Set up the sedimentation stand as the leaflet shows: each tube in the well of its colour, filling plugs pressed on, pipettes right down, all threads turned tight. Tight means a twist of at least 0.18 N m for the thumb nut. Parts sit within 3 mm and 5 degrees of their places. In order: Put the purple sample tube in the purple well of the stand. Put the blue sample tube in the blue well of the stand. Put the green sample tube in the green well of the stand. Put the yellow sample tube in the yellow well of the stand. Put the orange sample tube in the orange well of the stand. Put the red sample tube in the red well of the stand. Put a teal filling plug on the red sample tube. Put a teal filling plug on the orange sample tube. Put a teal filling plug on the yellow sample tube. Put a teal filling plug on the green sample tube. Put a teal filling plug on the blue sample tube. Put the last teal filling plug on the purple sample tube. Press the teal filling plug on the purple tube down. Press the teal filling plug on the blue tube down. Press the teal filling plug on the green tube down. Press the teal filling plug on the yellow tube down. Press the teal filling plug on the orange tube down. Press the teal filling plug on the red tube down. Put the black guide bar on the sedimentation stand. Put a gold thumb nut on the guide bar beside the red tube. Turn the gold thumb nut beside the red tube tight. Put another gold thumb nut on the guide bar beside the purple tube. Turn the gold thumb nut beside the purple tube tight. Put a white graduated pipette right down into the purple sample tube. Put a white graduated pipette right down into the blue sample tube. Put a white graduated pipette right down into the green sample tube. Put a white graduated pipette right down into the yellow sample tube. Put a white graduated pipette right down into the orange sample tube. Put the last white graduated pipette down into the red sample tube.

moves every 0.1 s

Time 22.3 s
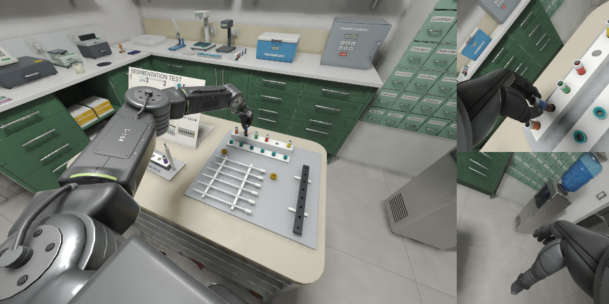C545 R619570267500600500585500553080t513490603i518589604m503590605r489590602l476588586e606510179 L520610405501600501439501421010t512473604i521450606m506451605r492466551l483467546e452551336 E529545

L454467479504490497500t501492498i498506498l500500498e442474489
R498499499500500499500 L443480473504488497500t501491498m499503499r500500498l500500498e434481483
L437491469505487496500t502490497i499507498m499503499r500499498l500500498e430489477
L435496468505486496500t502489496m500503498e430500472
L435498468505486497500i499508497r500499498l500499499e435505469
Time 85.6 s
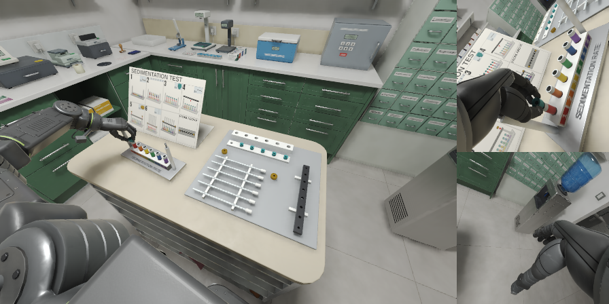C545 R619570267500600500585500553080t513490603i518589604m503590605r489590602l476588586e606510180 L399610381509597523411518458010t512472604i520449605m505450604r491464547l482465543e388560293 E529545

L499501496499500501500
L500501499493500501500
L500501502487500502500
L500502505482500503500
L501503507480500503500
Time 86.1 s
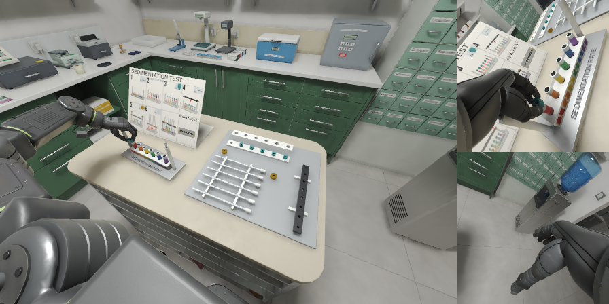C545 R619570267500600500585499553080t513490603i518589604m503590605r489590602l476588586e606510181 L399610382506599510411510456010t512472604i520449605m505450604r491464546l482465542e390557298 E529545

L500503506485500503500
L499503504
hold
hold
hold
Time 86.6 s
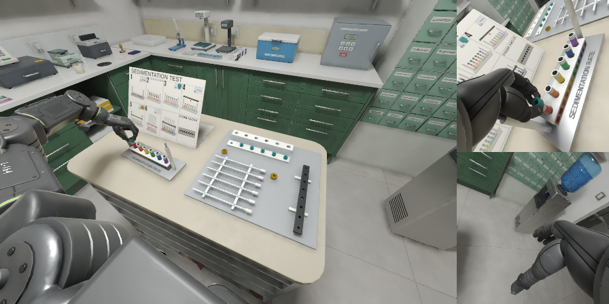C545 R619570267500600500585500553080t513490603i518589604m503590605r489590602l476588586e606510180 L399611382504600500411504456010t513472604i520449605m505450604r491464547l482465543e395554305 E529545

hold
L499497498503500499500
L499493497507500498500
L499492496511500497500
L499491495515500497500
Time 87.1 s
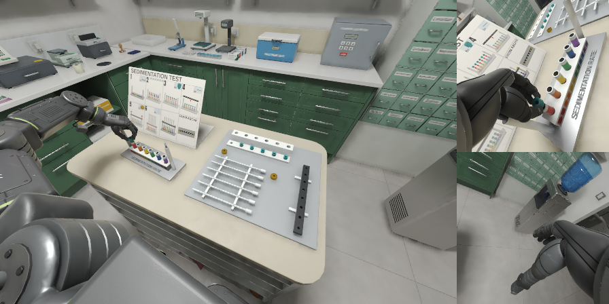C545 R619570267500600500585500553080t513490603i518589604m503590605r489590602l476588586e606510179 L399609382506600507410508456010t513472604i520449605m505450604r491464547l482465543e393555302 E529545

L499493494515500497500
L499495495514499497500
L500496497510499498500
L500497498507499498500
L500498498504500499500
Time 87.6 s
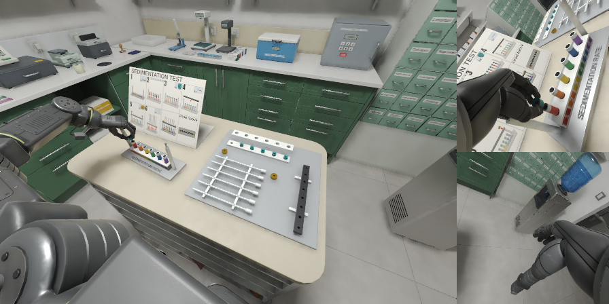C545 R619570267500600500585500553080t513490603i518589604m503590605r489590602l476588586e606510180 L399608381508597522411517457010t513472604i520449605m505450604r491464547l482465543e389559293 E529545

hold
hold
hold
L501502499501500501500
L501505500502500502500
L501507500
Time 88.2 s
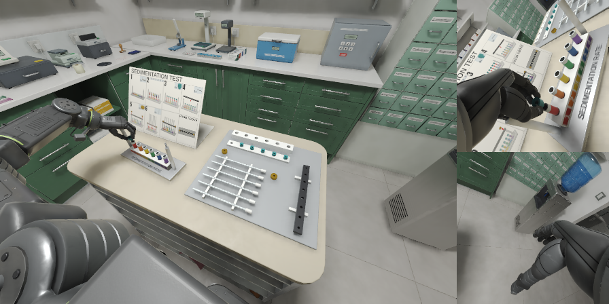C545 R619570267500600500585500553080t513490603i518589604m503590605r489590602l476588586e606510180 L399609381508597524411518458010t513472604i520449605m505450604r491464547l482465543e388560292 E529545

L500506499
hold
L500502497
L500501496t501489497m501502500
L500501496499499500500
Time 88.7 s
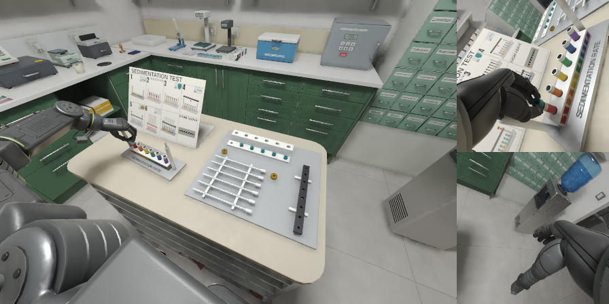C545 R619570267500600500585500553080t513490603i518589604m503590605r489590602l476588586e606510180 L399611381507597524411517458010t512472604i520449605m505450604r491464547l482465543e388560292 E529545

L500500499494499501500
L500501502487500502500
L500502505482500503500t502492497i498507498m500502499
L501503507480500504500t502493498i498506499
L500503506485500503500m500501499
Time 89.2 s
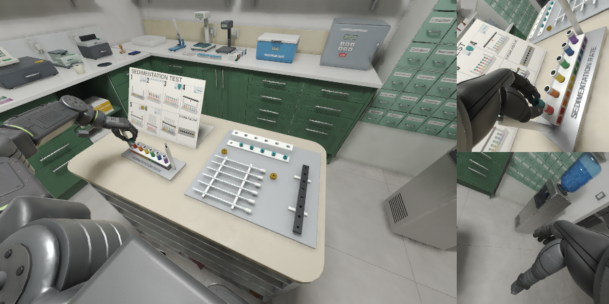C545 R619570267500600500585500553080t513490603i518589604m503590605r489590602l476588586e606510181 L399611382504599509411508456011t512472604i519449605m506450604r491464546l482465542e391556300 E529545

Lr500500501
L499500501496500500500
Lt502493498
hold
hold
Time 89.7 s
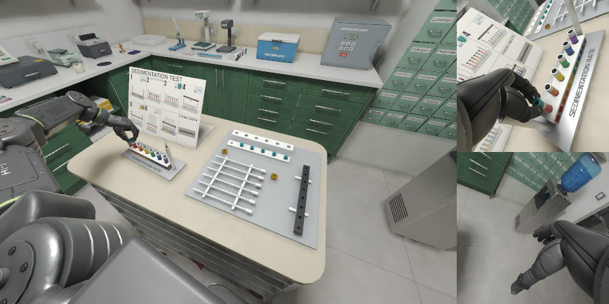C545 R619570267500600500585499553080t513490603i518589604m503590605r489590602l476588586e606510180 L399612382503600501410503455011t513473604i519449606m506449604r492464548l482465543e395554305 E529545

hold
Lt501496499i500504498m499500500l500500501
Lt500499500i500501500m499500500l500500501
Lt500501500i500499500m500499500l500500499
Lt500501500i499499500m501499500l500500499
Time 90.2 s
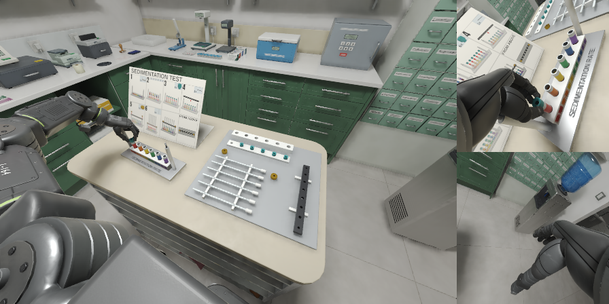C545 R619570267500600500585500553080t513490603i518589604m503590605r489590602l476588586e606510180 L399612382503600501411503455013t512474605i520447606m505449604r492464548l482465543e395554305 E529545

Lt500502500i499498500m501498500
Lt500502500i500497500m500497500
Lt500504500i500494500m500495500r500501501l500500501
Li501496500m500496501r500502503l500500503
Lr500501502l501501503
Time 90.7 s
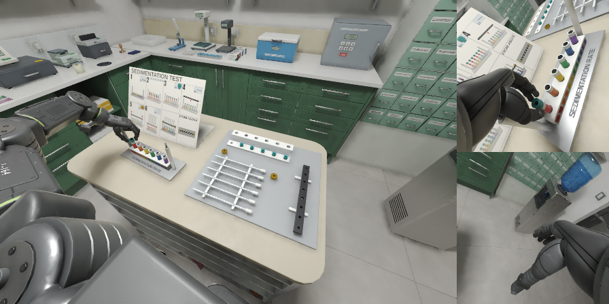C545 R619570267500600500585500553080t513490603i518589604m503590605r489590602l476588586e606510180 L399612382503600501411503455022t512478605i519442606m506444604r492465549l481465544e395554305 E529545

Lr500501505l501502504
Ll500501502
Li500501499m499499500r500501504
L500498499r500500502l500500501
L500493499501500499500r500500502
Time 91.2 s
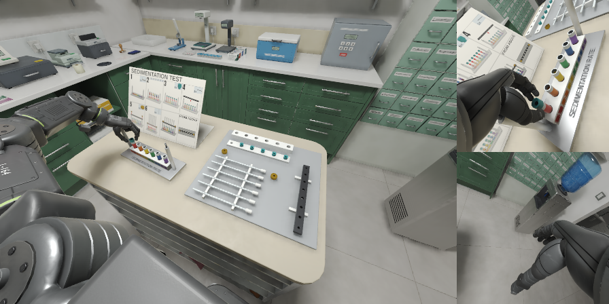C545 R619570267500600500585500553080t513490603i518589604m503590605r489590602l476588586e606510180 L399612382503600501411503455023t512479604i520443605m505442605r492466554l481467547e395554305 E529545

L501486499502500497500l501500501
L508478499502499495500l501500501
L518473499503498494500l500500501
L535477500503496495500l500500501
L551483502503495496500l500500501
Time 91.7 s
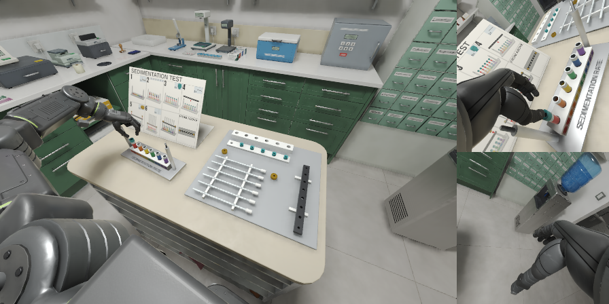C545 R619570267500600500585500553080t513490603i518589604m503590605r489590602l476588586e606510180 L404605383508600504412509454023t512479604i520443605m505442605r492466556l482467549e393555301 E529545

L563490503502494497500
L570494503502493497500
L573497503501493497500
L574499503501492497500
L574499503501492497500
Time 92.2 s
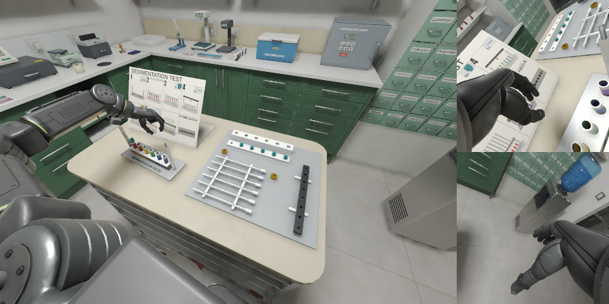C545 R619570267500600500585500553080t513490603i518589604m503590605r489590602l476588586e606510180 L430602385510599507417512446023t512479604i520443605m505442605r492466556l482467550e392556299 E529545

L574499503502493498500
L574499503502493498500
L575501503502493498500
L575503503501492498500
L575505503501492498500
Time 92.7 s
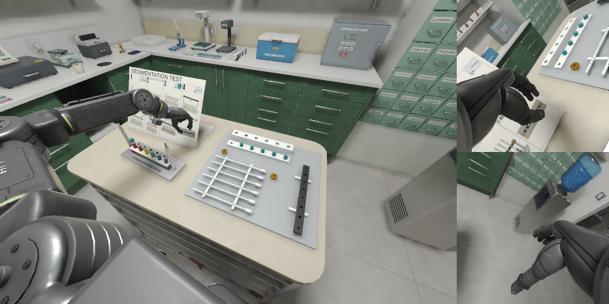C545 R619570267500600500585500553080t513490603i518589604m503590605r489590602l476588586e606510180 L459603387511599509423515438023t512479604i520443605m505442605r492466556l482467550e397552307 E529545

L574508503500492499500
L574511503500492500500e541485538
L574514504498492502500e549484540
L574515504497492503500e558485541
L573517504495492505500e565487539
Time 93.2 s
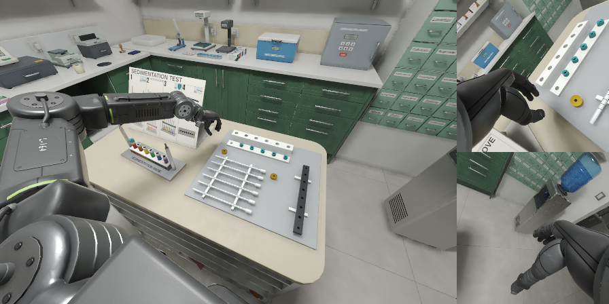C545 R619570267501600500585499553080t513490603i518589604m503590605r489590602l476588586e606510180 L488607389509599508431512429023t512479604i520443605m505442605r492466556l482467550e413547322 E529545

L571519505494492506500e570491535
L565524504494492506500
L557530504495493506500
L540535502497495504500
L524536501498497502500
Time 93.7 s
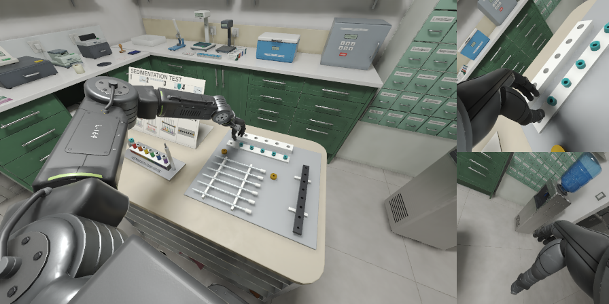C545 R619570267500600500585500553080t513490603i518589604m503590605r489590602l476588586e606510179 L512617391501600501437501422023t512479604i520443605m505442605r492466556l482467550e438546333 E529545

L511531499
L504524499
L501514499
hold
hold
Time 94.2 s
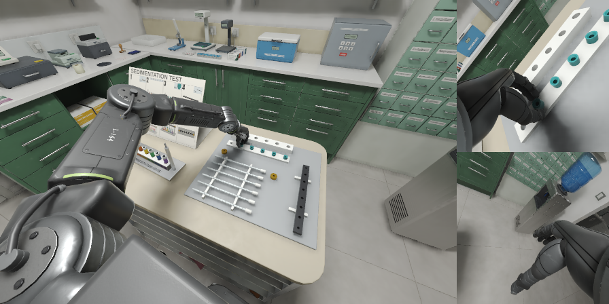C545 R619570267500600500585500553080t513490603i518589604m503590605r489590602l476588586e606510179 L515626391500600500438500421023t512479604i520443605m505442605r492466556l482467550e443551335 E529545

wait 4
L499500499
L498500499
hold
hold
hold
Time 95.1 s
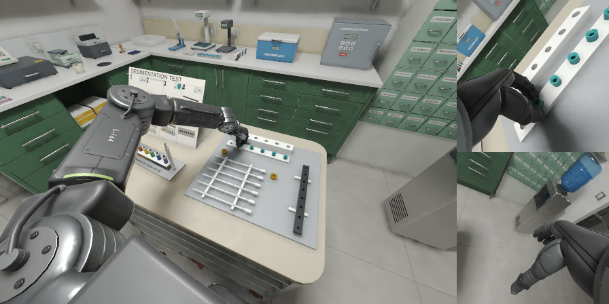C545 R619570267500600500585500553080t513490603i518589604m503590605r489590602l476588586e606510179 L515626391500600500438500421023t512479604i520443605m505442605r492466556l482467550e443551335 E529545

hold
Lt500495500i500504500m500504500
hold
Lt500495500i500504500m500505500
Lt500498500m500502500
Lt501495499m500502500r500500499
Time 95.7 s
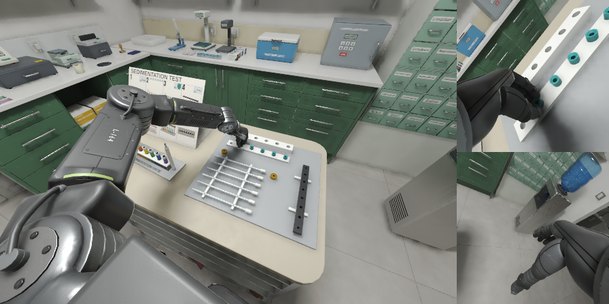C545 R619570267500600500585500553080t513490603i518589604m503590605r489590602l476588586e606510179 L515626391500600500438500421014t512474605i520447605m505447605r492466556l482467550e443551335 E529545

Lt501491497i500504499m500503498r500500498l500500498
Lt501489496i499505498m500504498r500500497l501500498
Lt501491497i499506498
L499495499i499507498m500504499r500500498l501500498
L499488499t501494498m500503499r500500498
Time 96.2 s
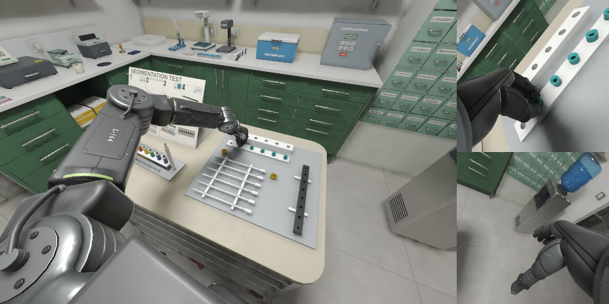C545 R619570267500600500585500553080t513490603i518589604m503590605r489590602l476588586e606510179 L515626391500600500438500421010t512471604i520447605m505449604r492466552l483467547e443551335 E529545

L497478499501499500500t501495499i499505499m500502500r500500498l500500498e497486499
L492469498m500501500r500500498l500500498
L480464496504496499500r500500498
L462465493507493497500t502493498m500502499r500500498l500499498
L447469491510490496500
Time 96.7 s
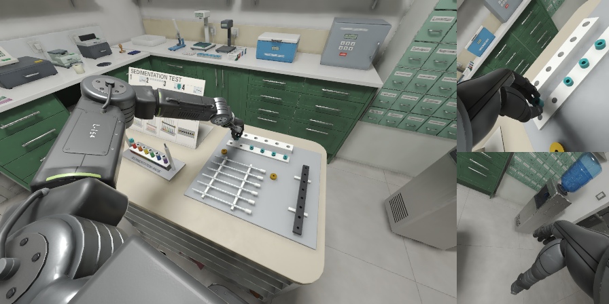C545 R619570267500600500585500553080t513490603i518589604m503590605r489590602l476588586e605510179 L508614390502600505442505418011t512472604i520447605m505449604r492466549l482466544e435545332 E529545

L437474490511489496500t502491498i499506498m500503499r500499498
L432479489512488496500t501490497i499507498l500499499
L431482489511487497500m500503499
L430484489510487498500r500499499
L430485489509486499500
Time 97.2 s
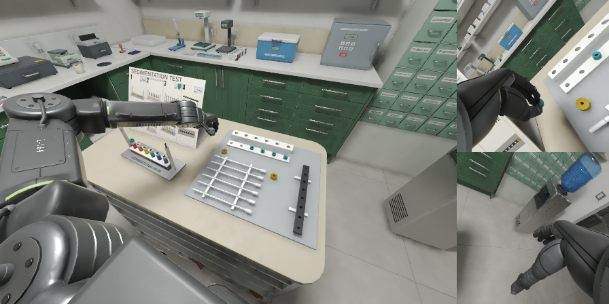C545 R619570267500600500585500553080t513490603i518589604m503590605r489590602l476588586e606510180 L481606387504598521457521412010t512471604i520447605m505449604r492465547l482465543e410548320 E529545

L429488489507486500500
L429490489505486501500
L428493489504487502500
L428496489503487503500
L428498490502487503500e473523453
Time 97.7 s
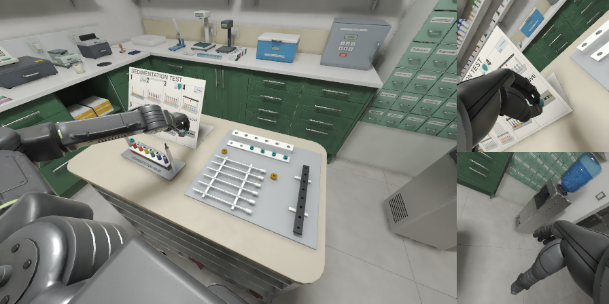C545 R619570267500600500585500553080t513490603i518589604m503590605r489590602l476588586e606510180 L453603383498596528474527407010t512471604i520447605m505449604r492465547l482465543e393555301 E529545

L428499490502487503500e477521455
L429500490502488503500e480522454
L429500489501488503500e484518457
L430500490501488503500e488516461
L432501490501488503500e491513465
